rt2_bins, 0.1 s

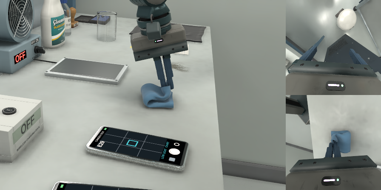R 323 -634 42, -23 15 -96, 81 -52 -28, 4. L 724 239 95, 0 0 -100, 0 100 0, 110. Camera 771 -126 314, -55 -73 -41, -81 58 7

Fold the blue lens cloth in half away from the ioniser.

0 128 128 128 128 128 128 254 128 128 128 128 128 128 0
